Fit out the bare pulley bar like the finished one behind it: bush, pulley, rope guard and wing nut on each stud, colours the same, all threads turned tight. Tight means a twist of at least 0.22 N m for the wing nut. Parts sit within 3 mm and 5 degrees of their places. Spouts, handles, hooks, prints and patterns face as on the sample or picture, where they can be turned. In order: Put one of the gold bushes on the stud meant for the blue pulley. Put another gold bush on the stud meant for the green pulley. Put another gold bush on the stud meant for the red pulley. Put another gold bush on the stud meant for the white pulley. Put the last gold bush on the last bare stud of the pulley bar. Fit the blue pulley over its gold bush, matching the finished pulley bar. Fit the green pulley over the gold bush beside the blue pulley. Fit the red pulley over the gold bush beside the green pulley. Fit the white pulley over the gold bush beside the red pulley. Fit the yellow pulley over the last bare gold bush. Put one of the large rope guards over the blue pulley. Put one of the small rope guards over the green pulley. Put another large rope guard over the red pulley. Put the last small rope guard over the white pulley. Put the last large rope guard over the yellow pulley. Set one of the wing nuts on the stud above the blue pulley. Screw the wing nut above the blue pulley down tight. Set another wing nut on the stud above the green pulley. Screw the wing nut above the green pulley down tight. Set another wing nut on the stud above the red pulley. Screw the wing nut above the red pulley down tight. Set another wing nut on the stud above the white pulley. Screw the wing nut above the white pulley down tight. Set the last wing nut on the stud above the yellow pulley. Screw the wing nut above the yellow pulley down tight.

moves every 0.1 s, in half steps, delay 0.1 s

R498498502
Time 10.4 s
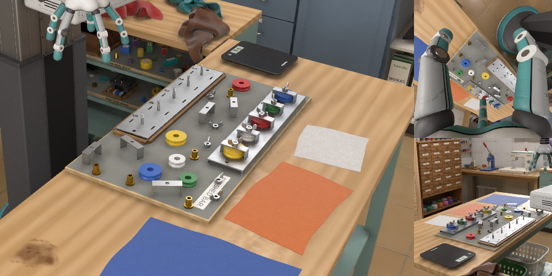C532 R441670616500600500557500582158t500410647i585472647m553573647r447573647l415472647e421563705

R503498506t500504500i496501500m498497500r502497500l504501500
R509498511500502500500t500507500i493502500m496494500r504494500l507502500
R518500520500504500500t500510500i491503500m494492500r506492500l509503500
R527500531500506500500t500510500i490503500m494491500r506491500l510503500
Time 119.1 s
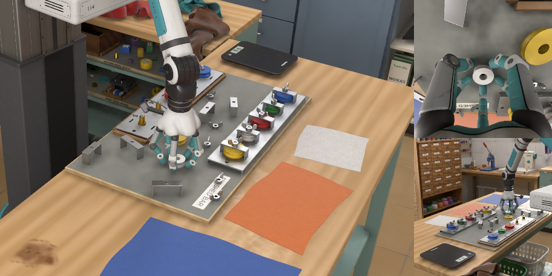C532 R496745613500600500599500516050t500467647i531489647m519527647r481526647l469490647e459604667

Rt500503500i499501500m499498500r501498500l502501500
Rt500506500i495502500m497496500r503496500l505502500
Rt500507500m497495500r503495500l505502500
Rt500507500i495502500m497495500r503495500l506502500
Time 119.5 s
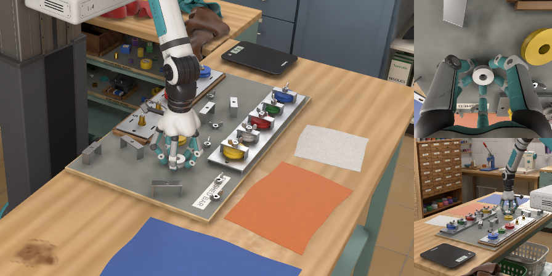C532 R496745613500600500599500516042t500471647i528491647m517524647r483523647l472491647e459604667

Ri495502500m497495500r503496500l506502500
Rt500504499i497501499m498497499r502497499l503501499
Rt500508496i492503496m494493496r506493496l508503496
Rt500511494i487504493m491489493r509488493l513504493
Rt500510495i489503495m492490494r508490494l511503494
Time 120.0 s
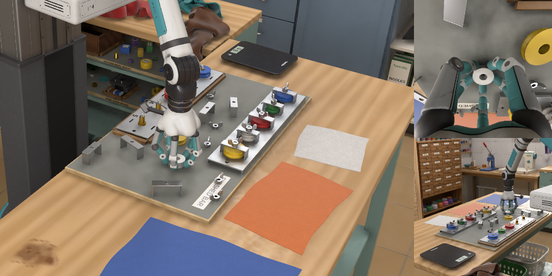C532 R496745613500600500599500516037t500474647i525492646m516522647r484521647l475492647e459604667

Rt500511495i486504494m491487493r510487492l514504493
Rt500511495i487504494
hold
Rm490488493
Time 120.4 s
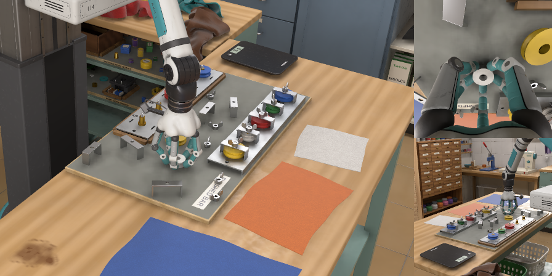C532 R496745613500600500599500516036t500474647i525492646m516521647r485521647l476492646e459604667

R498496500
R498484500
R498468504
R496444515
R491426531
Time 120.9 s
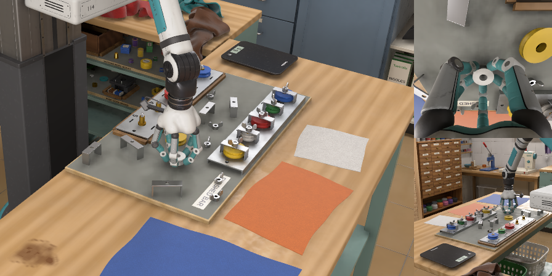C532 R496740613500600500599500516036t500474647i525492646m516521647r485521647l476492646e457599670

R484432558
R477452585
R472474600
R471488604
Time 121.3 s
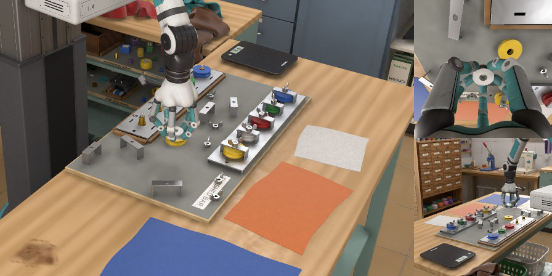C532 R492728627500600499599500516036t500474647i525492646m516521647r485521647l476492646e453585681

R471498606
R471500606
R471500606
R471500604
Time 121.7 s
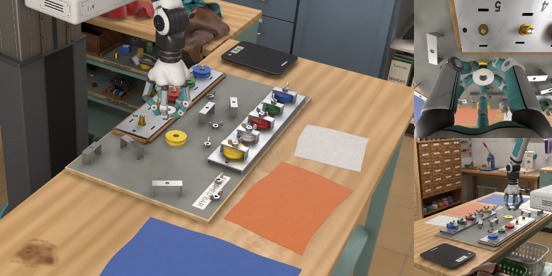C532 R487728649500600499599500516036t500474647i525492646m516521647r485521647l476492646e451577691

R472502598
R475508589
R483516562
R489522533m489488492l513503494
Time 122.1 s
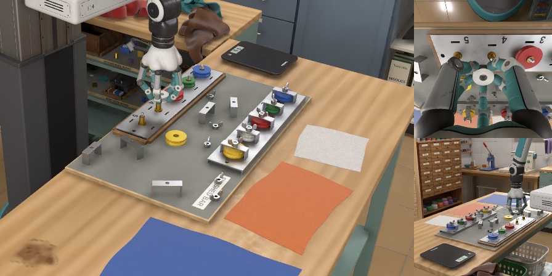C532 R481729669500600499599500516036t500474647i525492646m516521647r485521647l476492646e451574698

R493516513
hold
hold
R498498500
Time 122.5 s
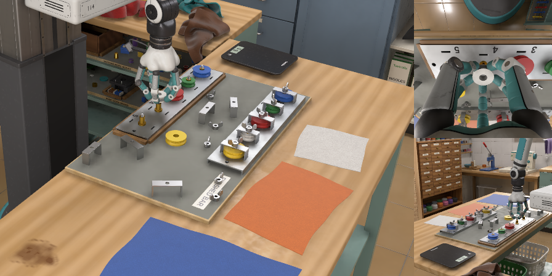C532 R481732672500600500599500516036t500474647i525492646m516521646r484521647l476492646e452575698

hold
R500500500
R500502500
R498506500
R498510500
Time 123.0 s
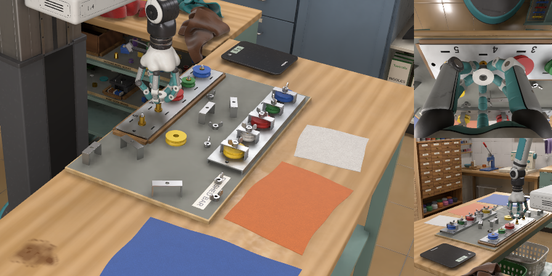C532 R481732672500600500599500516036t500474647i525492646m515521646r484521647l476492646e453575697

R498510500
R498510500
R496508500
R498504500
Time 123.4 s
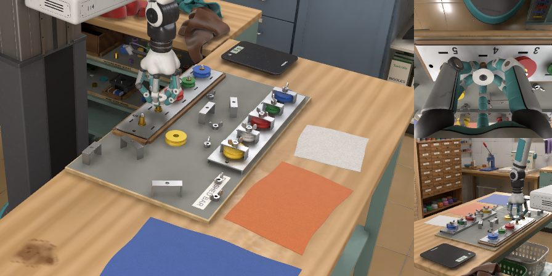C532 R481735672500600500599500516036t500474647i525492646m515521646r484521647l476492646e454577696

R500500498
R500500500
R500500504
R496500504
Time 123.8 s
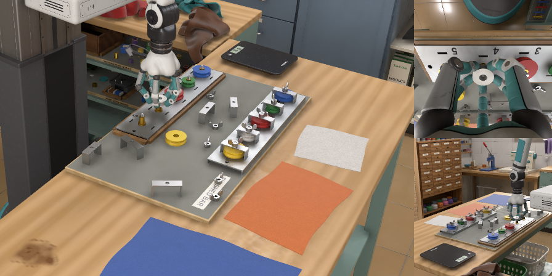C532 R481735672500600500599500516036t500474647i524492646m515521646r484521646l476492646e455577696

R494502503
R494502499
R494502497m491489493r511489492l513504494
R496502496
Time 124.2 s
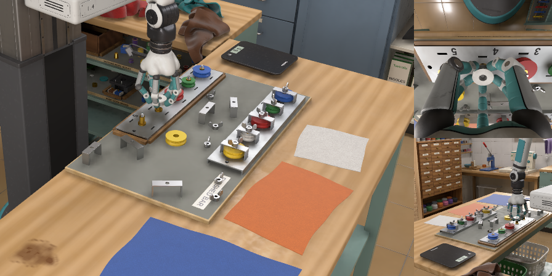C532 R481735672500600500599500516036t500474647i524492646m515521646r484520646l476492646e454577696

R500500498
R502498500
R500500502
R498504502
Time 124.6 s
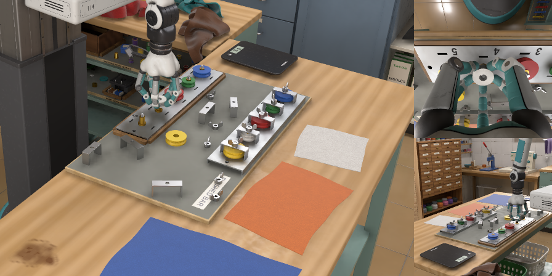C532 R481736672500600500599500516036t500474647i524492646m516521646r484521646l475492646e455577695

R498508500
R498510500
R498510500
R496510500
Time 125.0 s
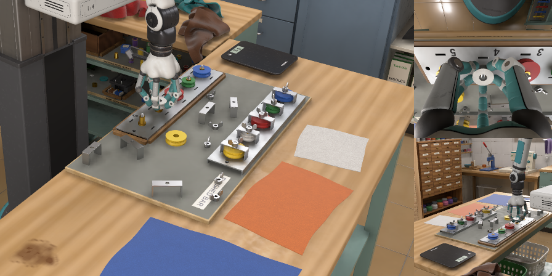C532 R481738672500600500599500516036t500474647i524492646m516521646r484521646l475492646e456579694

R496510500
R496508500
R498504500
hold
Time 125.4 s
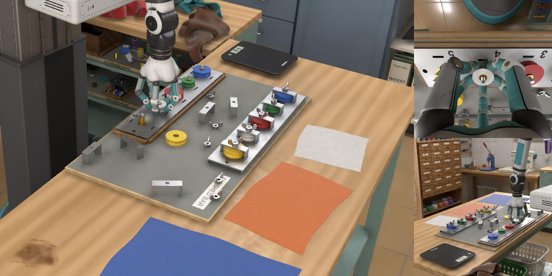C532 R481740672500600500599500516036t500474647i524492646m516521646r484521646l475492646e458580693

R498500500
hold
Rt500508496i491503496m492492495r508491495l510503496
Rt500503499i497501499m497497499r503497499l503501499
Rt500499500i501500500m501500500r500501500l499500500
hold
Rt500499500m500501500r500501500l499500500
Rt500499500i501500500m500501500r499501500
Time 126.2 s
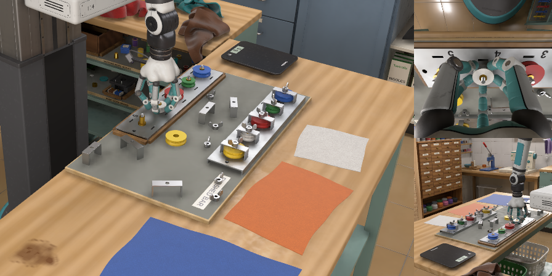C532 R481740672500600500599500516040t500472647i526491646m517522646r484522646l474492646e458580693

Rt500497500i503499500m501503500r498502500l497499500
Rt500494500i506498500m503505500r497505500l494498500
Rt500495500i505498500r497504500l495498500
Ri503499500m502502500r499502500
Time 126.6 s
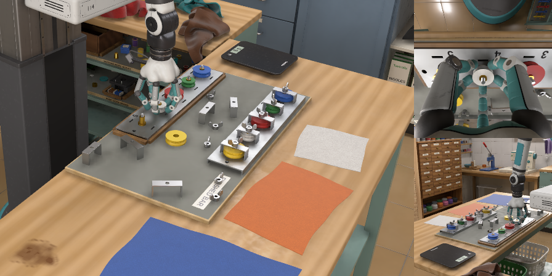C532 R481740672500600500599500516047t500468647i529490646m518526646r481525646l470491646e458580693

hold
hold
R498484500
R500468498t500499499i502499500m501501500r499502500l499499500
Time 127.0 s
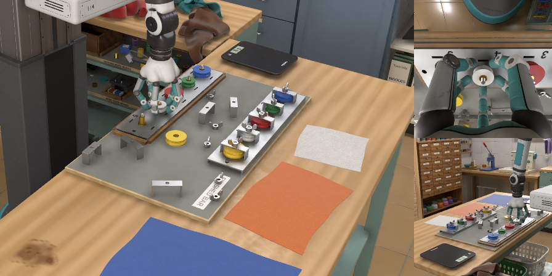C532 R481739672500600500599500516050t500466647i531490646m520527646r481526646l468490647e457580693

R502452486t500495499i505498500m503504500r497505500l495498500
R511448469500502500500t500493500i507498500m504505500r496506500l494498500
R524460441500504500500
R533480418500504500500m502503500l497499500
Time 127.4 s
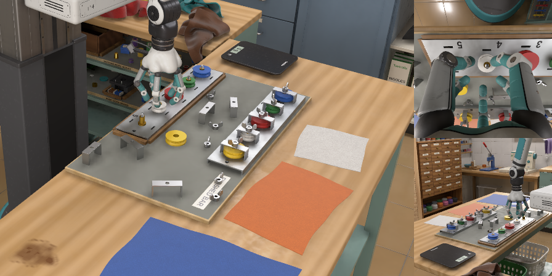C532 R484730665500600500599500514062t500460647i537488646m523531646r477531647l463488647e452575696

R536494406500504500500
R536502406500506500500
R533510416500506500500
R529518429
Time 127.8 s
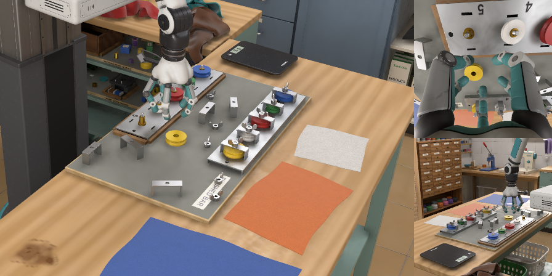C532 R492730646500600501599500511064t500460647i538488646m524533646r477532647l462487647e455582687

R517524454498502498500
R506526481498502498500
R500516496
hold
